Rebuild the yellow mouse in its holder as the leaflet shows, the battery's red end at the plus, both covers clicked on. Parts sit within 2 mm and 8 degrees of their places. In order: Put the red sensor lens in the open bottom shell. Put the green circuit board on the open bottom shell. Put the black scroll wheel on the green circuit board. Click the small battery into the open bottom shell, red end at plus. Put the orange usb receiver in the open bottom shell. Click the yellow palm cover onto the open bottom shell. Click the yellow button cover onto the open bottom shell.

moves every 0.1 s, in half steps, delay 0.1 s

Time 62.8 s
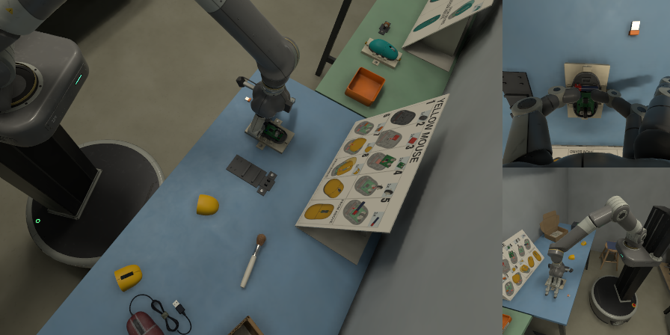C564 R529705387501600501554499584017t500477658i530624658m500517659r470621660e452575395

Rt500501500i500503497m500500501r500503497
Rt500503499i500503497m500497499r500502498
Rt500503500i500506495m500501501r500504496
Rt500502500m500498500r500504497
R500504500i500504497m500502501r500505496
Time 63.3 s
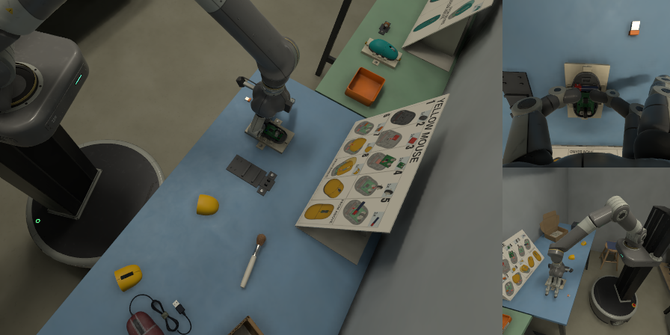C564 R529705387501600501554499584012t500480657i530622660m500516660r470620661e452575395

R500508500i500503497
R500508500
R500506500t500501500
R500506500r500502498
R500506500t500501501
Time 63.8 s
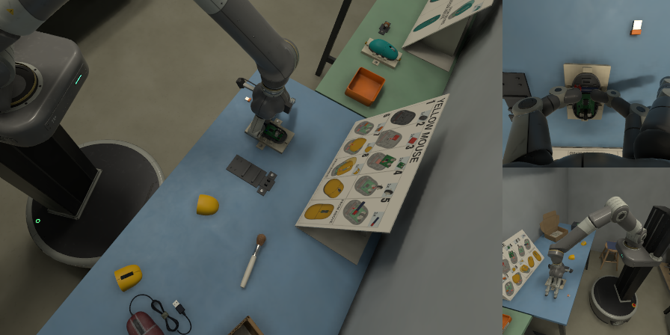C564 R530706387501600501554499584013t500480657i530624657m500517660r470623658e452576395

R500508500
hold
hold
hold
hold
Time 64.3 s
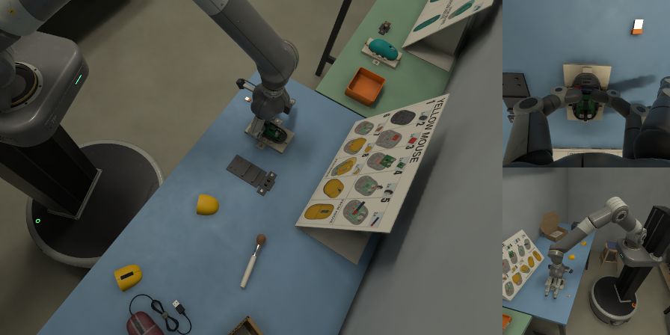C564 R530707387501600501554499584012t500481658i530625657m500517659r470623659e452576395

R498492501t500498500m500503501
R499480502t500497501
R499466502500506500500t500498500
R497456505501518502500m500501500
R496452509502538506500
R494456516502558508500
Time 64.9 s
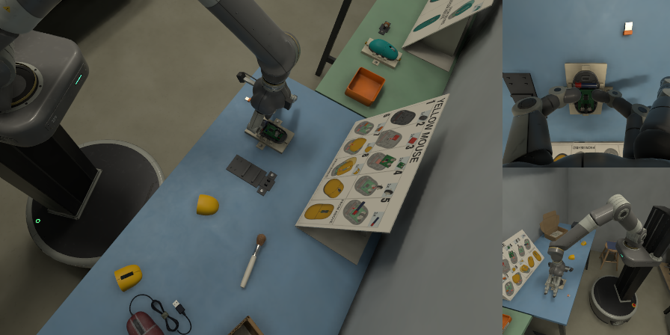C564 R529699388500600501562499578017t500479658i530625657m500519660r470623659e449572396

R493464521503570510500
R492470523501574512500e496508530
R491478521500576515500e499516534
R492484523500576515500
R491490521498576513500
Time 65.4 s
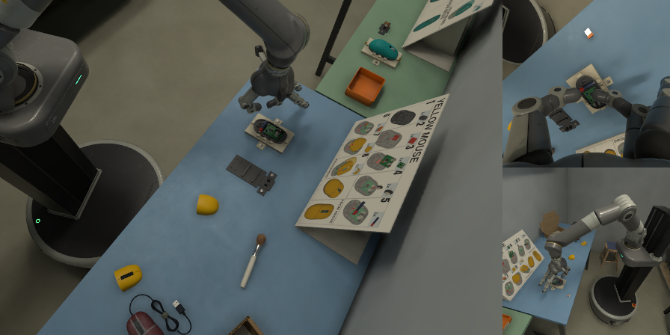C564 R527690393492600505598507521017t500479658i530625657m500519660r470623659e447573404

R491492521498574513500
R491494521496574516500
R493496521494576516500
R492498523492576517500e506528529
R490502522492574517500e507530531
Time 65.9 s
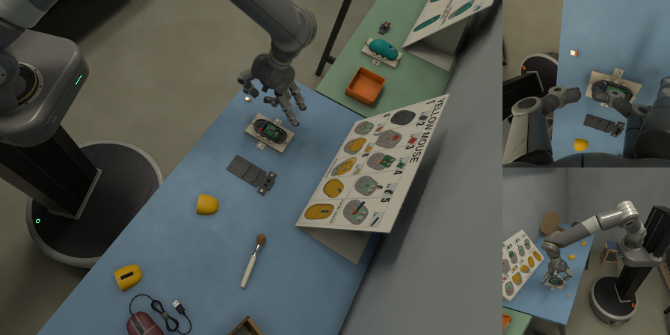C564 R525688399484598509588518457017t500479658i530625657m500520660r470623659e448577409

R491504521490572517500
R493504521491574519500
R492508523489574520500
R491510521487572520500
R492514523485572521500
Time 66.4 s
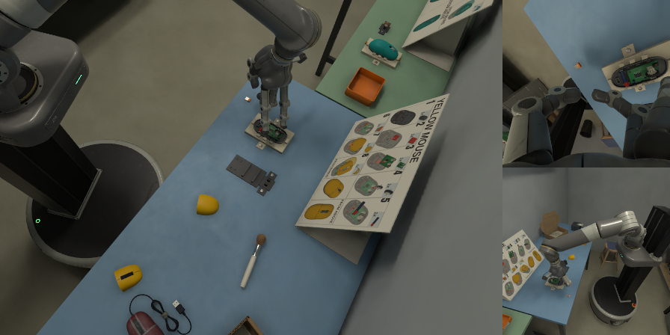C564 R522689405476596514534522408017t500479658i530625657m500520660r470623659e450586416

R491516521485572521500e508544527
R491522521483572521500
R491528521481570522500
R491538519481566522500
R492544517485558519500
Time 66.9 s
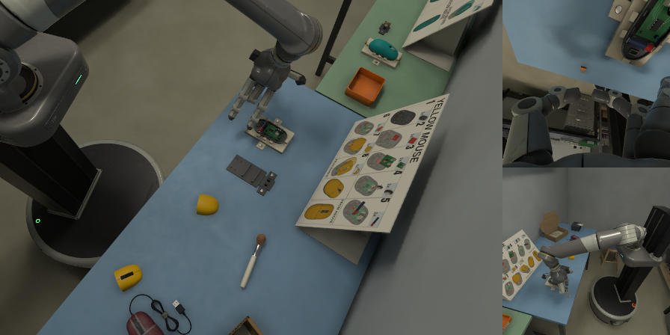C564 R520694411468593518463506407017t500479658i530625657m500520660r470623659e452597423

R495548512489538513500
R498542507494520508500
R499524502499508502500
hold
hold
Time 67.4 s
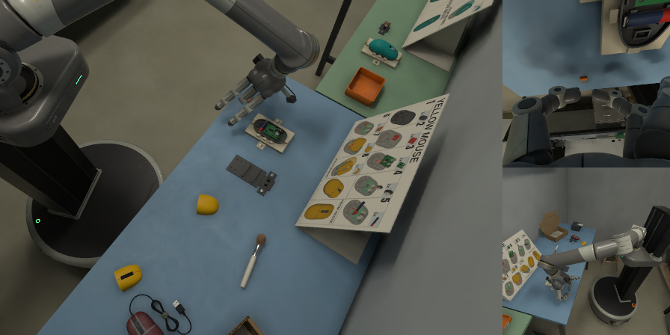C564 R518705414464591521436492424017t500479658i530625657m500520660r470623659e454608425

R500500500
R500502500500498500500
R501508502500488500500
R501512502500478500500
R501514502500472500500
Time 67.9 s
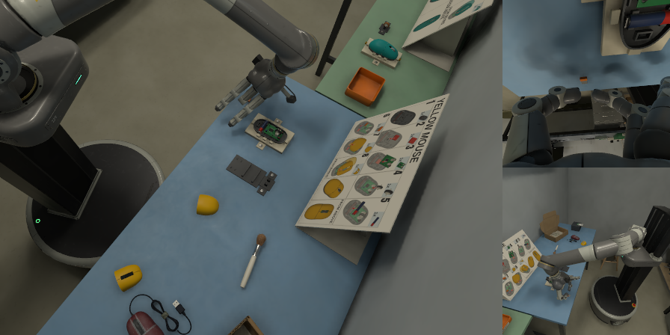C564 R518706415463591519441492420017t500479658i530625657m500520660r470623659e455609425

R502514501500474500500
R501518502500484500500
R500522500
R500518500
R500512500
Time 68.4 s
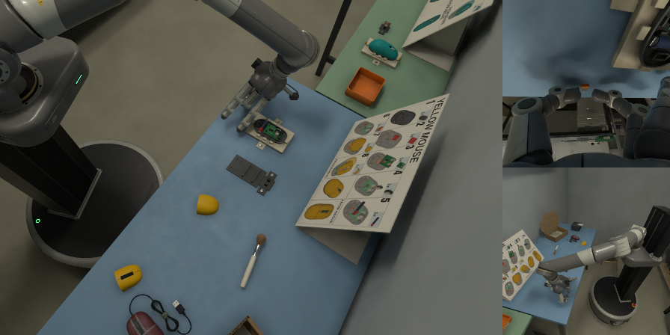C564 R518711415460591513454492412017t500479658i530625657m500520660r470623659e456612424

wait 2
R500500500
hold
Rt500504500m500496500r500502498
Rt500505500m500495500
Rm500495500
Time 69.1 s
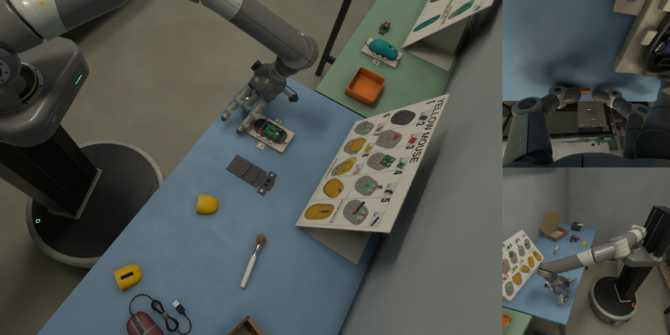C564 R519712415460591513453492412016t500479658i530625657m500519660r470623659e456613424

Rt500504500m500495500
Rt500503500m500495500
Rt500499500m500499500
Rt500500499i500497503m500497498r500501499
Ri500493506r500498501
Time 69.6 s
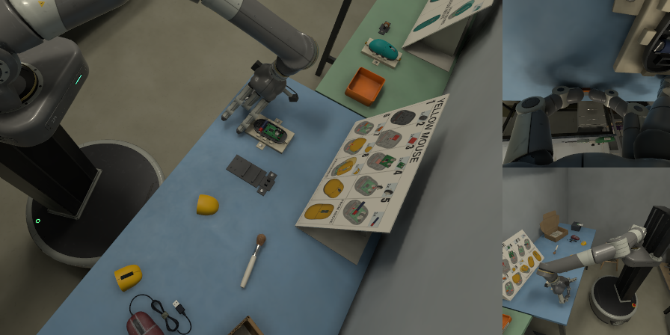C564 R519712415460591513453492412007t500483658i530625657m500514661r470622659e456613424

Rt500502499m500496498r500497503
Rr500497502
Ri500494504
Ri500494505r500499500
Ri500493505r500495503
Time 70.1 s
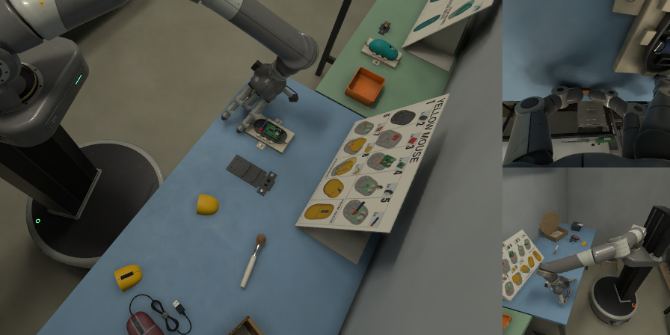C564 R519712415460591513453492412007t500483658i530618662m500513660r470617663e456613424

R500500500t500503498m500496498r500494504
R498494501t500505497m500493497r500492505
R500486500501500498500i500492506r500492505e492492509
R500478494495500491500i500492505r500492505
R501474483488498480500i500492505m500494497r500492504
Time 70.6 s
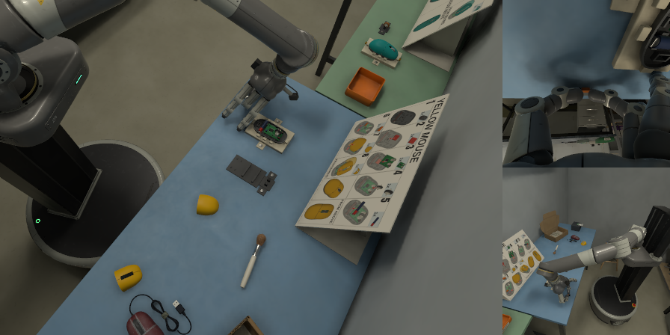C564 R519709414463592511453492412007t500483658i530610668m500513661r470606670e454611427

R501474475478496467500t500504498i500492505r500493504
R501476466471496456500i500493504m500495497
R501478460464494448500
R504482455459494445500m500494497r500498501e384516604
R503486453457496444500t500505497i500496502m500493496r500497502e379548601
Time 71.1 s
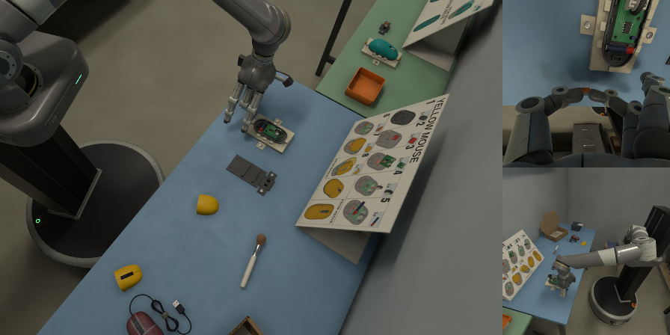C564 R520704404503599484453488413007t500483658i530601674m500513660r470600674e430605449

R503490453459496443500i500496502r500496502e381568588
R504494455459494445500i500496502e388590573
R503500460463496450500i500497501
R504508470471496463500i500497501r500498501
R502512479480498474500
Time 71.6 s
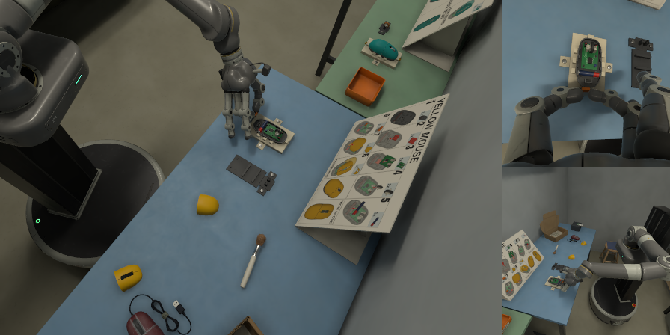C564 R522703393545578456449482416007t500483658i530595676m500513660r470596676e405626466

R501510487489500484500
Rt500504498m500494497
Rt500503499i500503499m500496498r500503499
Ri500508496r500508496
R502500499i500510495r500510495
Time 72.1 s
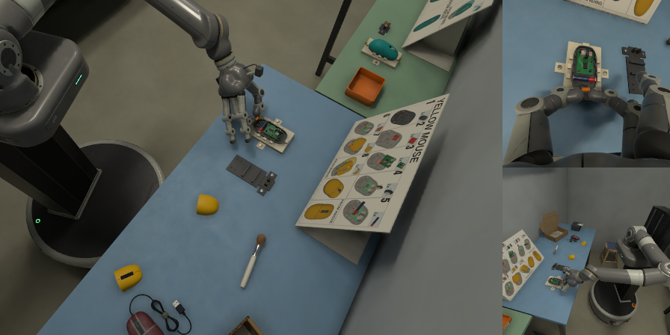C564 R522704391550572453448481417007t500483658i530598675m500513661r470597675e401632467

R509500495i500509495r500510495
R516500489i500507496r500507496
R518502489497500497500
R512502492494500493500i500503498r500503498
R506502498
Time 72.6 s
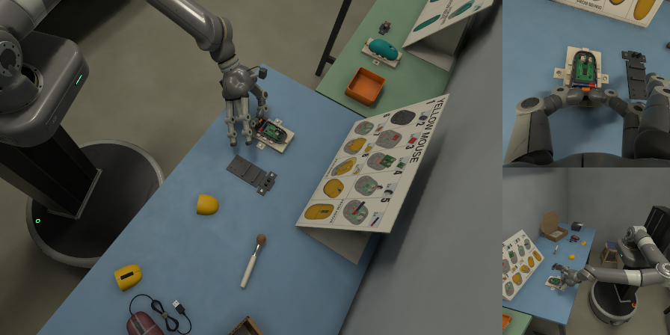C564 R526704389552570451448481417007t500483658i530608670m500513661r470608670e404635466

R502502499
R501506498
R499506498
R500504500
R502502501
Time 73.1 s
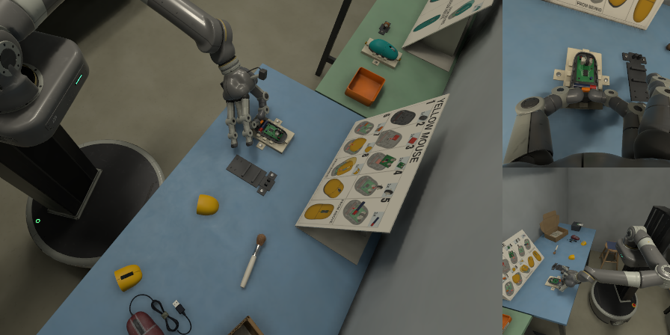C564 R526705389552570451447481417007t500483658i530609669m500513660r470609669e404636466

R502502501498498499500
R502502501496498495500
R499504502498498486500
R496506501497496476500
R494506500497496474500t500503498i500501500
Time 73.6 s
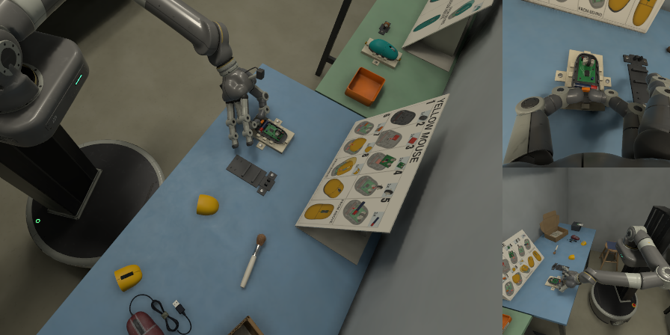C564 R527706389560563450447484416007t500483658i530609669m500514661r470609669e399641467

R494504500496498478500i500499501m500495498r500499501e459554501
R496504499496498480500i500496502r500497502
R496502499497498482500
R498502499497498488500i500499501m500496498r500499500
hold
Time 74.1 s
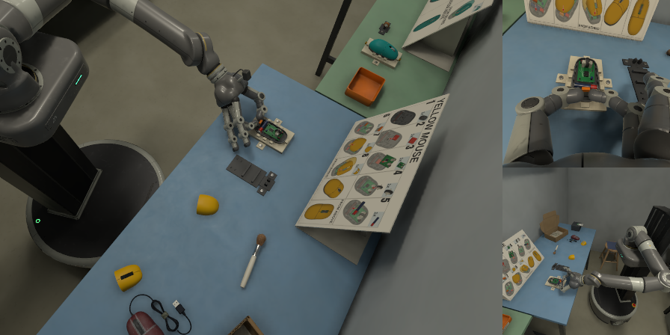C564 R526706389570550450447491416007t500483658i530606671m500514661r470606671e390653467

Ri500502499
R500500500i500502499r500502499
Rt500502499m500497499
Rt500501500i500501500m500499500r500499500
Rt500499500i500498501m500501500
Rt500497500i500498501m500502500
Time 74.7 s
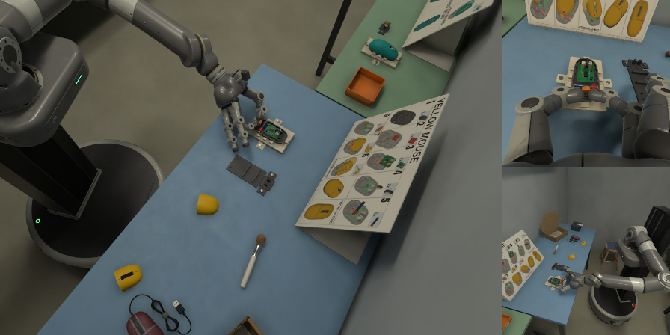C564 R526706389571550450447491416007t500483658i530609670m500514661r470607670e389653467

Rt500496500m500504500
hold
Rt500497500
hold
Rt500498500
hold
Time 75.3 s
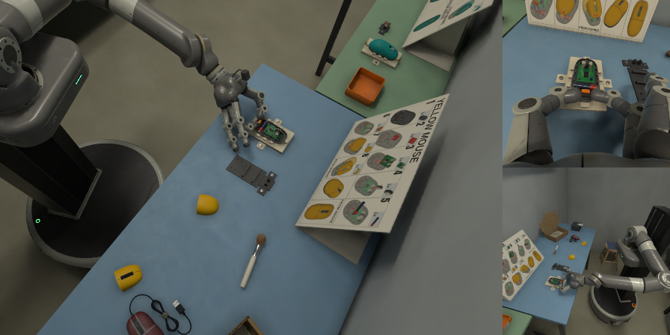C564 R526706389571550450447491416015t500479658i530607670m500518661r470606670e389653467

Rt500498501
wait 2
R500490500
R500478500
R500464500t500501500i500507496r500507496
R500460500i500512492m500500499r500512492
R500474500t500502499i500513491r500514491
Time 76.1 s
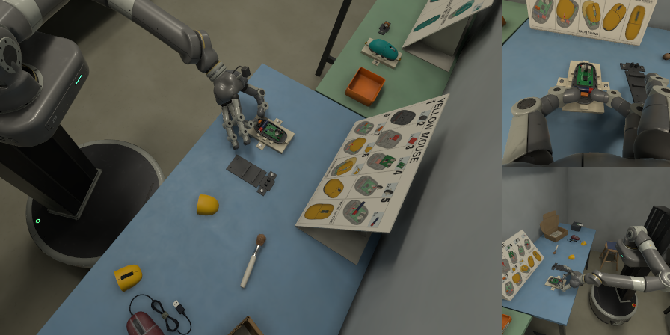C564 R526702389571550450447490416016t500478659i530609669m500518661r470608669e389650467

Ri500507494r500510493
Ri500505496r500507495
Ri500505496r500503497
Rt500500501
Rt500492508m500509507
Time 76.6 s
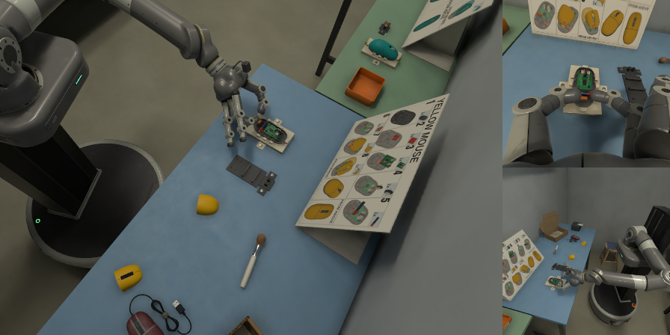C564 R526698389571550450447490416014t500480658i530621660m500517660r470623658e390648468

Rt500472519i500502498m500531519r500501499
Rt500444520m500550520
Rt500441512i500501499m500557511
Rt500453501i500501499m500540501
Rt500473496m500526497
